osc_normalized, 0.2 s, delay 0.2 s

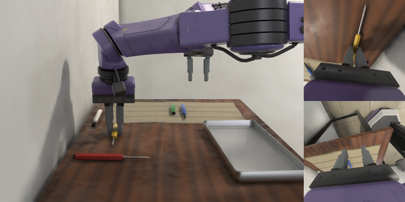R 464 -222 74, -5 25 -97, -98 -18 0, 42. L 621 200 15, 5 -17 -98, 97 24 0, 13. Base. Camera 352 1038 280, 20 -95 -22, -98 -21 0

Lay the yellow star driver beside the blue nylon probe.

[0.000, 0.000, 0.000, 0.000, 0.000, 0.000, 0.11, -0.011, -0.009, 0.104, 0.000, 0.000, 0.000, 1.00, 0.000, 0.000, 0.000]
